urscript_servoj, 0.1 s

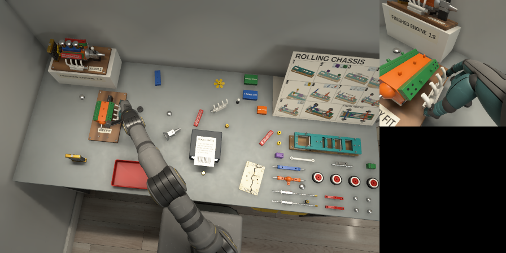R joints -46 51 -8 79 14 6 35, 528 419 51, -3 46 -89, 100 8 0, 47, tips 11 -1 104, 13 79 105, 5 38 53. Torso joints 521. Base. Camera 139 89 1153, 31 3 -95, 11 -99 0
servoj([-0.7986, 0.8850, -0.1436, 1.3817, 0.2384, 0.0974, 0.6082])
rq_move(107)
set_thumb([0.011, -0.001, 0.104])
set_index([0.013, 0.079, 0.105])
set_middle([0.005, 0.038, 0.053])
set_torso([0.521])
set_base([0.000, 0.000, 0.0000])

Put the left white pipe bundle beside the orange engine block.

servoj([-0.8394, 0.9309, -0.1865, 1.3599, 0.2642, 0.0682, 0.6502])
rq_move(156)
set_thumb([0.012, 0.010, 0.105])
set_index([0.014, 0.067, 0.106])
set_base([0.000, 0.000, 0.0001])
